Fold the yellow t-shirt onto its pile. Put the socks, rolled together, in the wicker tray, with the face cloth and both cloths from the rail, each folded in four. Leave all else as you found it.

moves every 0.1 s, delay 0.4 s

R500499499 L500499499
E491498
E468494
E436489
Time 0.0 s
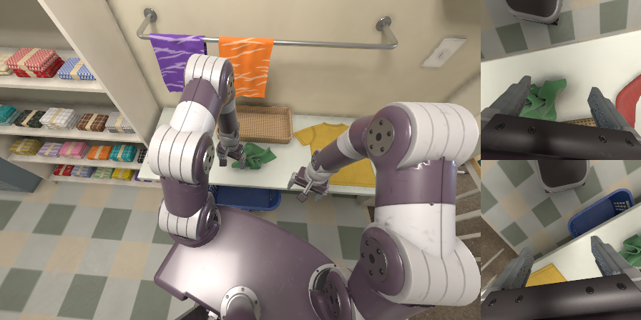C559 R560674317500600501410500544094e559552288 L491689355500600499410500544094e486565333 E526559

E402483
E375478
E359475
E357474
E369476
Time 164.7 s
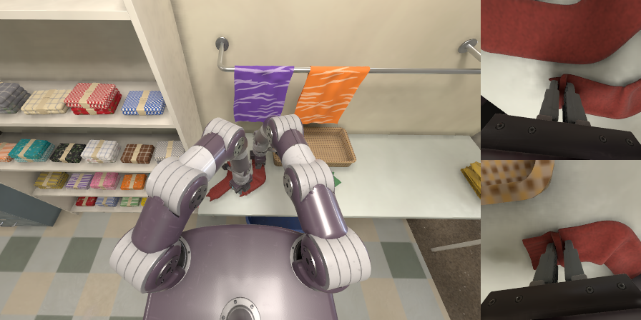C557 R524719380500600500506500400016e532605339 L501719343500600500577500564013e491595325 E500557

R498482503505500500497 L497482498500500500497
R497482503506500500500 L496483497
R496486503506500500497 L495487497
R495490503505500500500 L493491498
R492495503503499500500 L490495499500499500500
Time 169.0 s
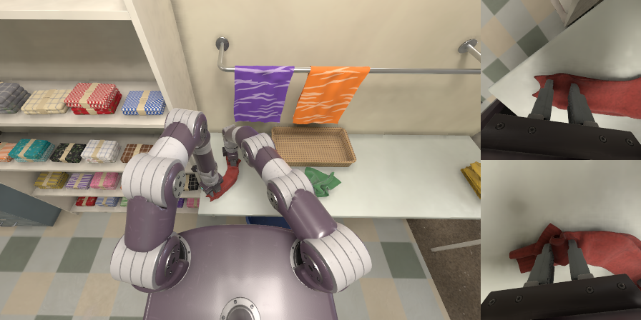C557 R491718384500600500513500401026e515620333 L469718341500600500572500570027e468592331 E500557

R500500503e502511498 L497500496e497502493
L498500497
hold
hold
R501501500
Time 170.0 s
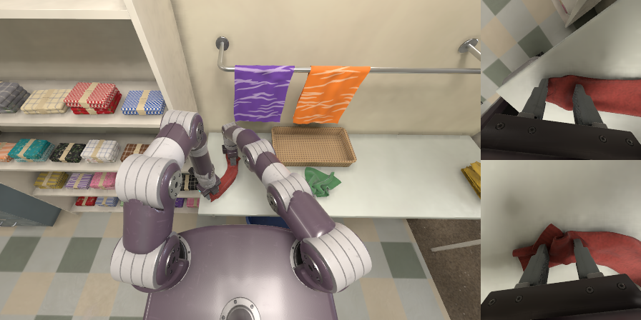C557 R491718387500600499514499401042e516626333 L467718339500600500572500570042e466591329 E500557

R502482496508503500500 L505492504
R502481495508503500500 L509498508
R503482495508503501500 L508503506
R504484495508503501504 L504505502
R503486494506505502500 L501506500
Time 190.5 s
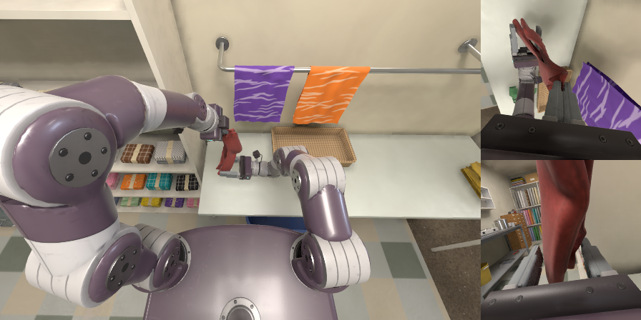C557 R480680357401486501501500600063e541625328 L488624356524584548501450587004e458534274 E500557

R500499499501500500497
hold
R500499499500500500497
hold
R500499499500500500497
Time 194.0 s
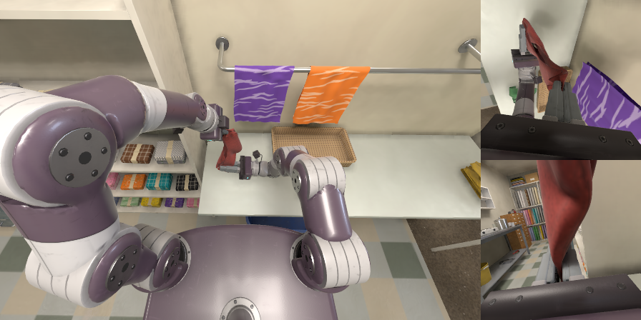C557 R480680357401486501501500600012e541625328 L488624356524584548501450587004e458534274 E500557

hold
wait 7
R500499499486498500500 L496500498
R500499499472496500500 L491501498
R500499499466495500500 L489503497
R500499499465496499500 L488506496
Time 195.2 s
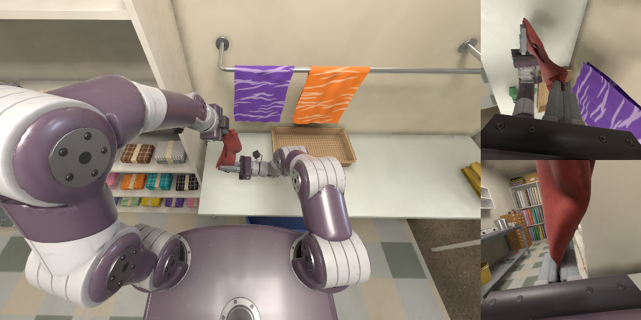C557 R480680357401486501501500600008e541626328 L488624356524584548501450587004e458534274 E500557

R500499499465496499500 L489507496
R500499499465495500500 L490507497
R501499499465495500500 L493507497
R501499499465496500500 L495507497e500499505
R500499499465496500500 L497507497
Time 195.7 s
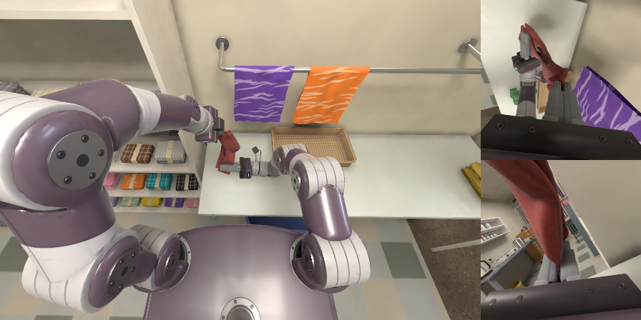C557 R480680357401486501494544589008e541625329 L484626355525584548501450587004e457535273 E500557

R500499499465495500500 L498507496
R500500499465495500500 L498507495
R500499499465496500500 L497506495
R500499499465496500500 L497507496e500502502
R500499499465495500500 L498507496e500501504
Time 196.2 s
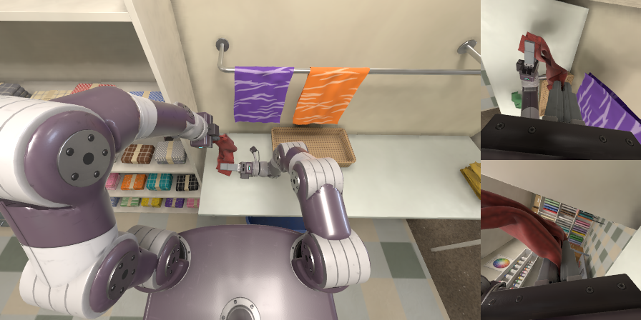C557 R480681357401486501488589544008e541625331 L480631354525584548500450587004e457537274 E500557

R500499499465495500500 L498507496e500502503
R500499499465495499500 L498507496e500502502
R500499499465496499500 L499507496
R500499499465496500500 L501507496
R501499499465495500500 L502506497
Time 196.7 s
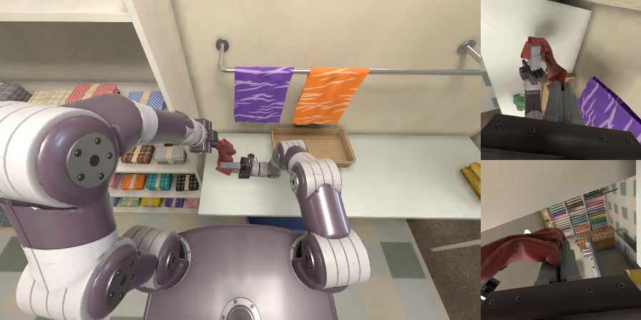C557 R480681357401486501486597480008e541625333 L479635353525584548501450587004e457538275 E500557

R501499499465495500500 L502507497
R500499499465496500500 L502507497
R500499499465496500500 L502507497
R500499499465495500500 L502506497
R500499499468495500500 L502506497
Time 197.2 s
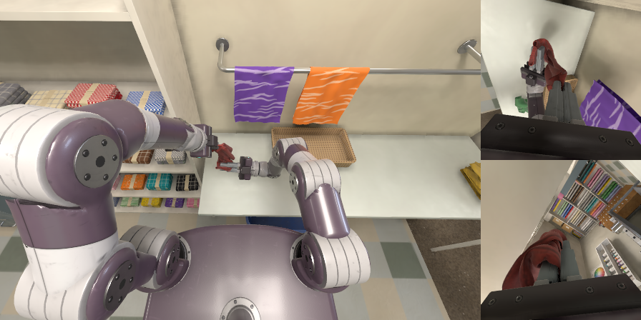C557 R480681357401486501491564424008e540623334 L479639351524584548500450587004e457540276 E500557

R500499499480497500500 L501504498
R500499499492499500500
hold
hold
hold
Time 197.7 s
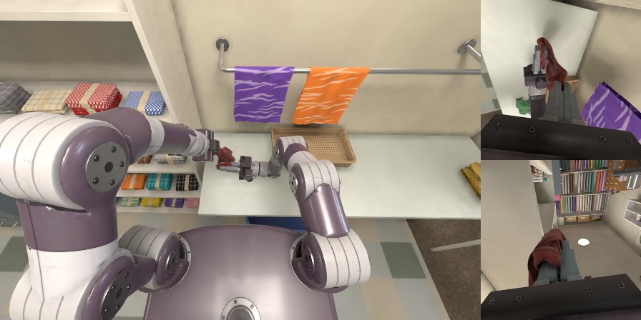C557 R480681357401486501498507400008e540623336 L480643350524584548500450587004e457543276 E500557

hold
L501499499
hold
L501499499
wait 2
R500500499488499500500 L501502497499500501500
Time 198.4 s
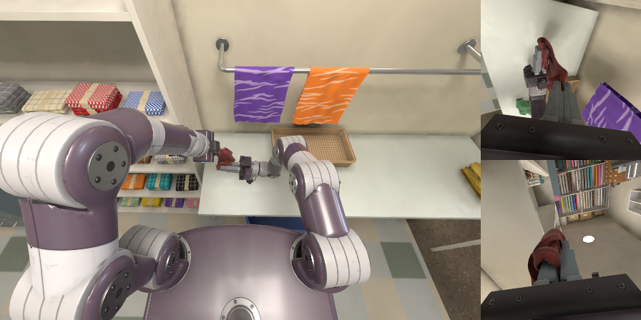C557 R480681357401486501499500400008e540623336 L480644350524584548501450587004e457543276 E500557

R500500499475497500500 L501506496497499503500
R501499500470496500500 L502509495496499503500
R501499500470496500500 L502509494495499503500
R500499499469496500500 L501510492495499503500
R500499499469496500500 L501511492496498503500
R500499499470496500500 L501511491496498503500
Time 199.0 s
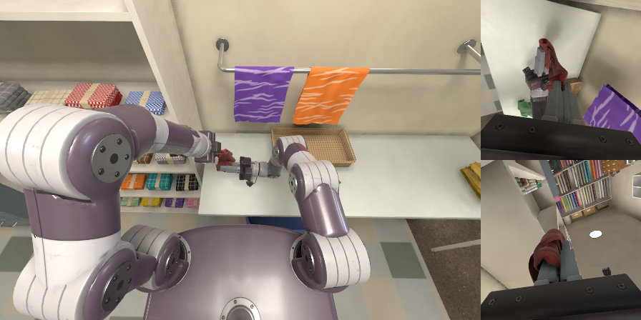C557 R480681357401486501502477403008e540623336 L480645350522586546501453588004e458542278 E500557

R500499498470496500500 L501512491495499503500
R500499499470496500500 L502513492495499503500
R500499500470496500500 L502513492495499503500
R500499499470496500500 L501513493496499503500
R500499499470496500500 L501514493496499503500
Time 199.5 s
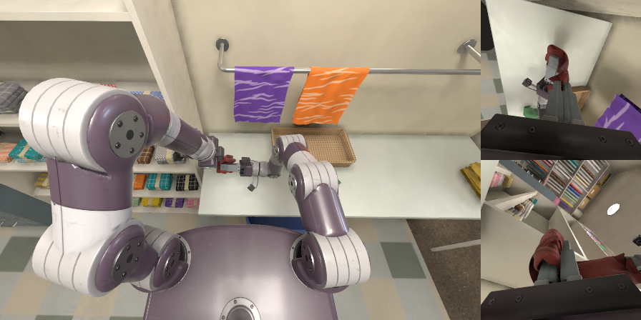C557 R480681357401487501509429430008e540623337 L481651346516591539501461592004e461541286 E500557

R500499499469496500500 L501515493496499503500
R500499499469496500500 L501515495495499502500
R500499499470496500500 L501515496495498503500
R500500499470496500500 L501514498496498503500
R501500499470496500500 L501514499
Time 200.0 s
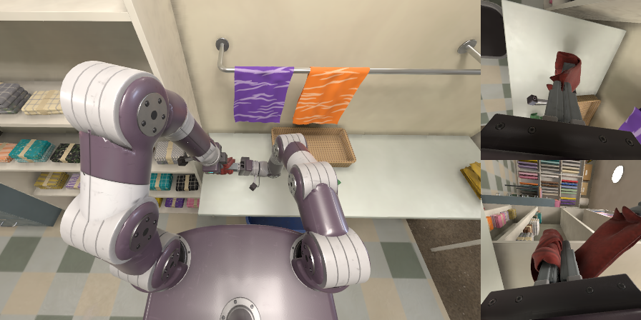C557 R480681357401487501513403480008e540622337 L481659342510595531502469595004e465541294 E500557

R500499499470496500500 L501514499499500500500
R500498498470496500500 L500513499
R500499498470496500500 L500512501500500500500
R500499499470497500500 L500512504
R500499500469497500500 L501511505
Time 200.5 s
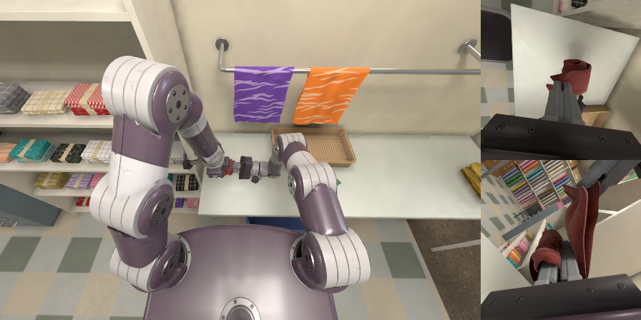C557 R480681357401487500513407536008e540622337 L482667341505597525501475597004e470545303 E500557

R500499500469496500500 L500510505
R500499499472496500500 L500508505
R500499499483498500500 L500507504
R500499499 L501507502
R500499499499500500500
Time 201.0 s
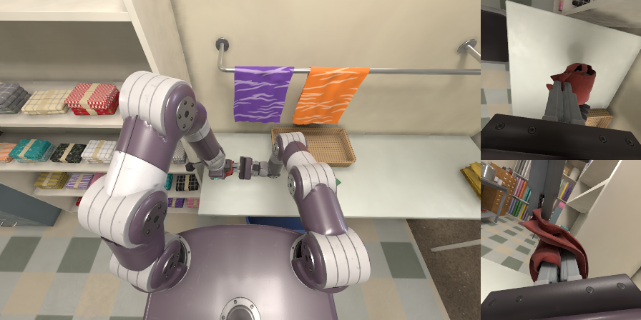C557 R480681357401487501509441581008e540622338 L482674343505597524501476597004e471552306 E500557

L500501499
hold
hold
hold
hold
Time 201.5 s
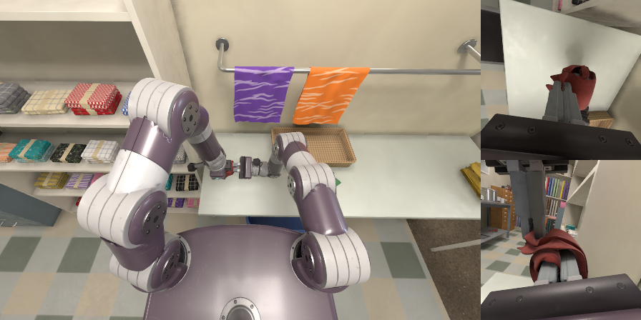C557 R480681357401487501506460591008e540622338 L482678345505597524501476597004e471556308 E500557

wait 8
R500499499497500500500 L500503500500500498500
R500499499494499500500 L500507500500501496500
R500499499493499500500 L499509499500502494500
R499499499493499501500 L499508498500502494510
L499507496500501497509
R500497497 L499506495500500499515
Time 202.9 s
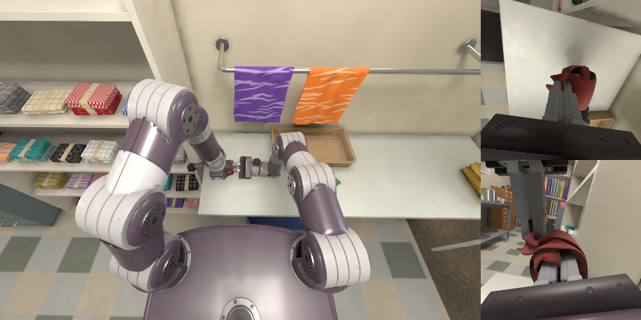C557 R480681357401487501506461592008e540622338 L482678345506597524501476597004e470557307 E500557

L499506495
L499503496500499501505
L498497496498499501500
L497490497496499501504
L496485498495500501500
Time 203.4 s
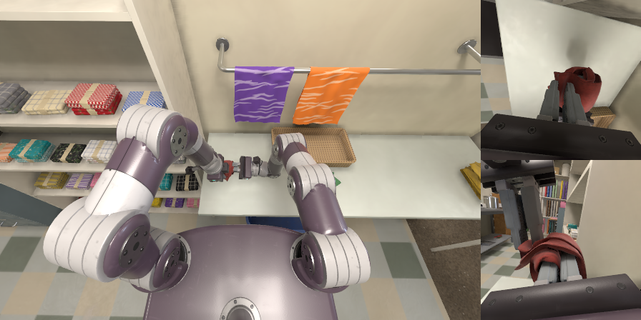C557 R480681358401487501506469595008e540623338 L482682344514596524501476597023e466563301 E500557

L496482498495500501500
R500499499 L496482497495499501500
L496483497495499502516
L496489504495500502500
L496495512495500502513
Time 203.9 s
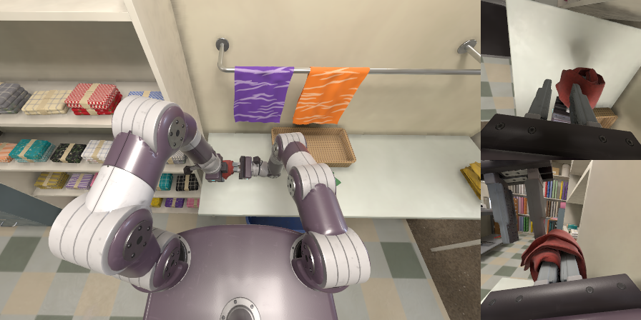C557 R480681357401486501505469595008e540622338 L481678342514597520501480598032e466558303 E500557

L495498516495500502500
L494499517495500502514
L494498516495500502500
L495497516496499502513
L495497517496499502500
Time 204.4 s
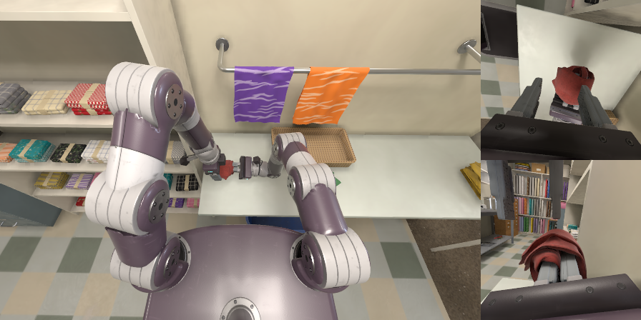C557 R480681357401486501505469595008e540622338 L479671344511599511501488599061e466550310 E500557

L495498516496500502500
L497498509
L499499502
hold
hold
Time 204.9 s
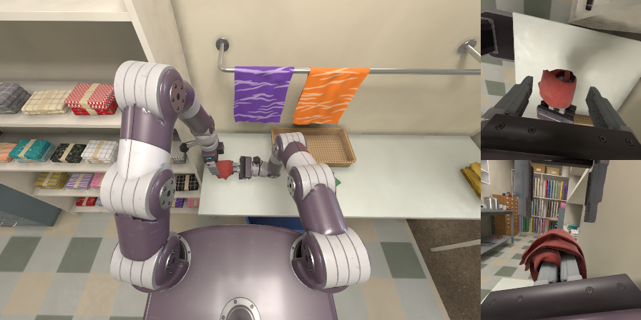C557 R480681357401486501505469595008e540622338 L476670354508600502501498600088e465554316 E500557

hold
L503503497500500500503
L505507494500500500506
L506508492
L505508493
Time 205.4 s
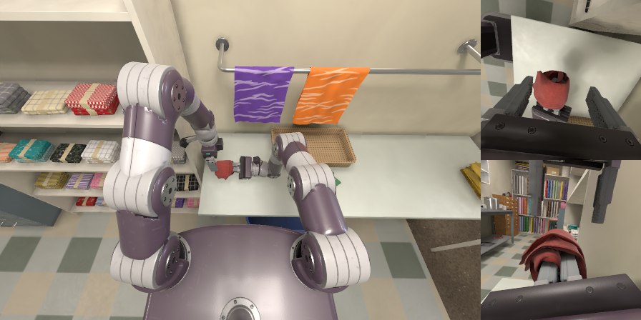C557 R480681357401486501505469595008e540622338 L475670356507600500501500600088e465555317 E500557

L503512495
L502516497
L501518498
R500499499500500500505 L500518499
L500518498
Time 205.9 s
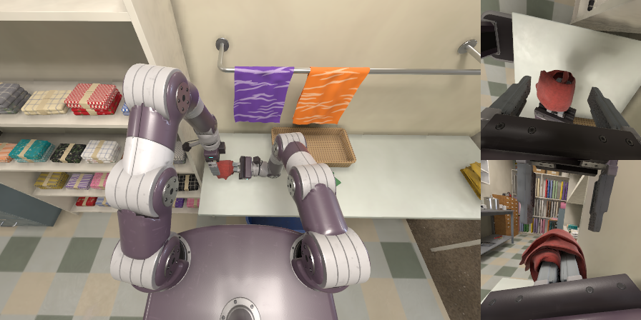C557 R480681357401486501505469595008e540622338 L477673354507600500501500600094e466556318 E500557

L500517498500500500497
L500511499
L500503500501500500497
L500499500
L500498500500500500497
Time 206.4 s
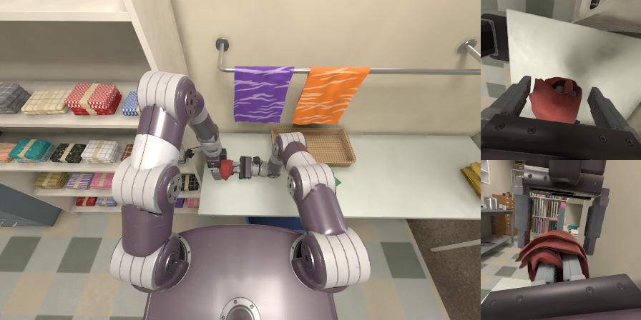C557 R480681357401486501505469595013e540622338 L478683353507600500501500600094e468563323 E500557

L500499501
L500499501500500500497
hold
L500499500500500500497
hold
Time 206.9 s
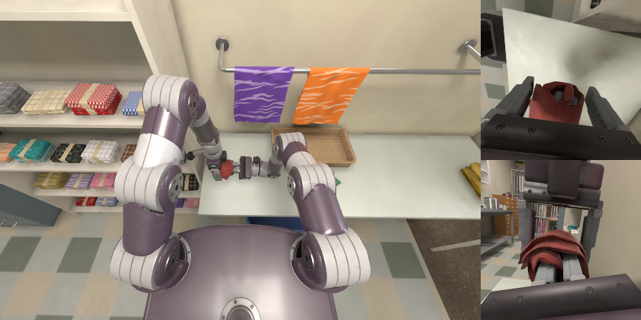C557 R480681357401486501505469595013e540622338 L478686353507600500501500600085e468565324 E500557

L500499500500500500497
hold
L500499499500500500497
hold
L500499499501500500497
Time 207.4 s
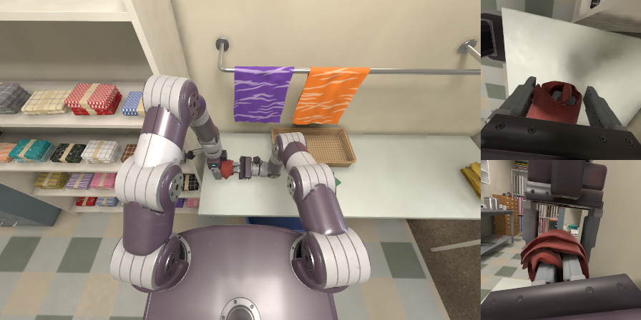C557 R480681357401486501505469595013e540622338 L478686354507600500501500600079e468565325 E500557

hold
L500499499500500500497
hold
L500500499500500500497
hold
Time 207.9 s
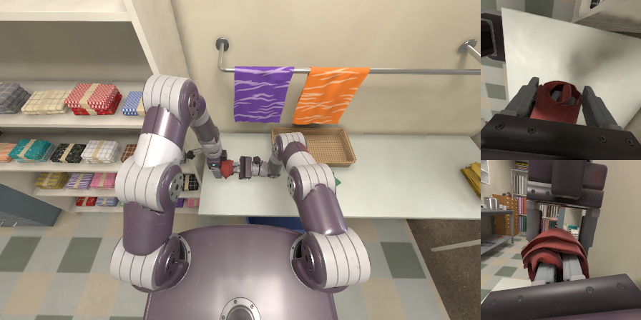C557 R480681357401486501505469595013e540622338 L478686354507600500501500600070e468565325 E500557

L500499499500500500497
hold
L500499499500500500497
hold
L500499498500500500497
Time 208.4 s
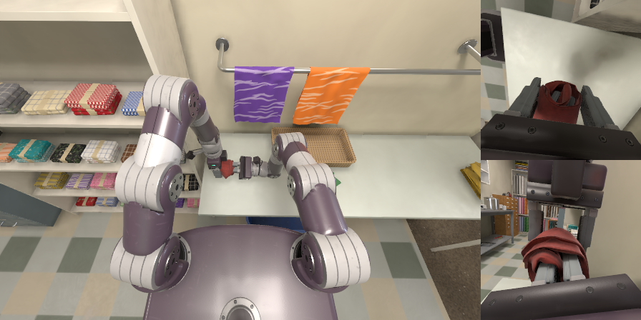C557 R480681357401486501505469595013e540622338 L478686354507600500501500600064e468565325 E500557

hold
hold
hold
hold
L500499500
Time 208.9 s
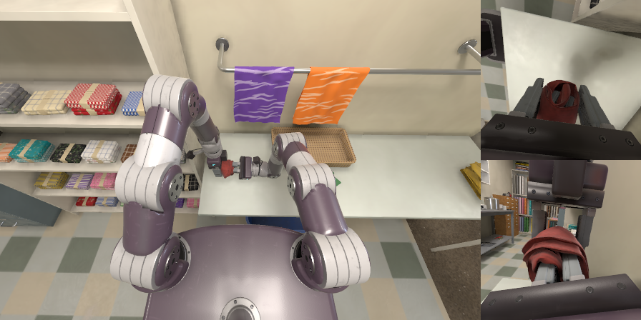C557 R480681357401486501505469595013e540622338 L478686354507600500501500600056e468565325 E500557

hold
L500499501500500500497
L500499500500500500496
R502500499 L500499500
R503500499
R504500499
R504500499
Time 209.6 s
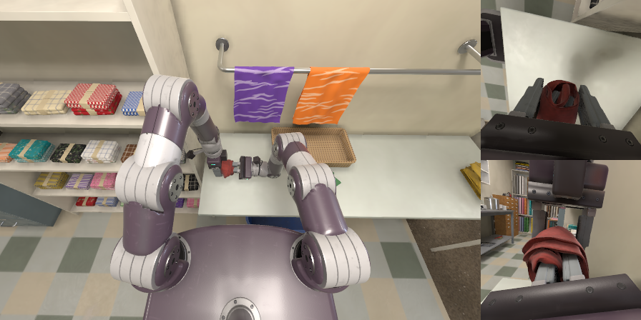C557 R480681357401486501505469595012e540622338 L478686355507600500501500600054e468565325 E500557

R504500498
R504499498 L500499499500500500497
R504499499 L500499499500500500496
R504500499
R504500499 L500499499500500500497
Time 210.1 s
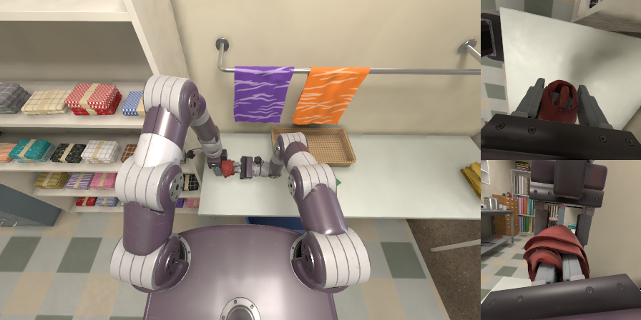C557 R481681357401486501505469595013e541623338 L478686355507600500501500600052e468566325 E500557

R504500499
R504499499 L500499499500500500497
R503499499
R502499499 L500500499500500500497
hold
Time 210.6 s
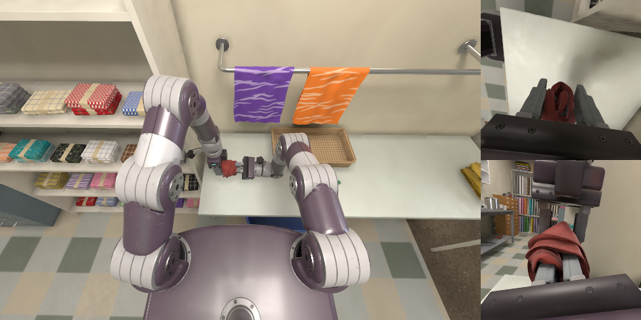C557 R483681357401486501505469595013e543623338 L478686355507600500501500600045e468566325 E500557

L500499499501500500497
hold
L500499499500500500497
hold
L500499499500500500497
